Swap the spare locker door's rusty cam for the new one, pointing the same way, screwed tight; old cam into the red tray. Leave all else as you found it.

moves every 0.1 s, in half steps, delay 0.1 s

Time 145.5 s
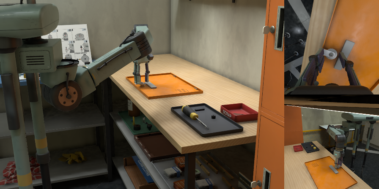C517 R497611686500600500581500559045e494555596

R500478500
R500468498
R500458498500498500500
R510458478502482500500
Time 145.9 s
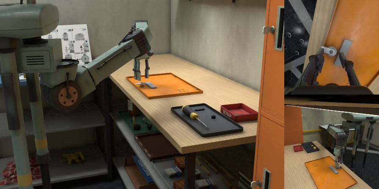C517 R497604686500600500580500560045e492552596

R523466441502458502500
R537476413503440505500e560494412
R538484405503432507500e563514402
R541492402503428507500e557518405
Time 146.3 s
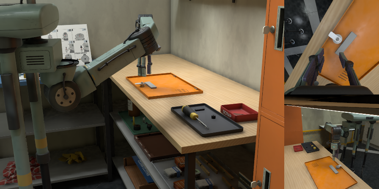C517 R504599670497600502550500586045e503551579

R541496400500428508500
R541498400500428508500
R539502402499428508500
R539502400499428508500e521510423
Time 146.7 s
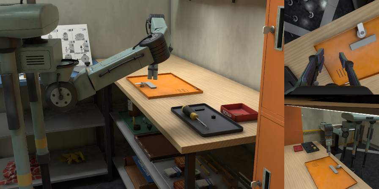C517 R513598648492600500498499600045e511554559

R539502402497428507500
R541502402497428507500
R541502400495428507500
R541500400495430505500e504504438
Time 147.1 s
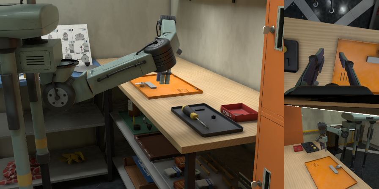C517 R522598627489599493447500585045e514557543

R541500400493428505500e497496432
R541500400493428505500e490480437
R541502400493428505500e488484437
R541500402491430502500e484484436
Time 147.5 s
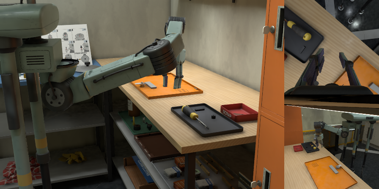C517 R531598604492598484411500545045e513554528

R541500402492428500500e478478435
R538500405492432500500
R537500411494436501500
R533502425494444501500
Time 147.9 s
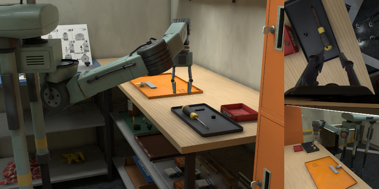C517 R539598584502597477400501495045e508553514

R526502440494456501500
R517508463496472499500
R508516481498486500500e491496482
R503518494498494500500e493486497
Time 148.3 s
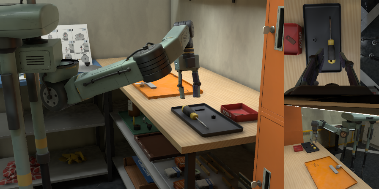C517 R543600575507597476404500472045e506554506

R500512498e492484499
R500506498e494488499
hold
hold
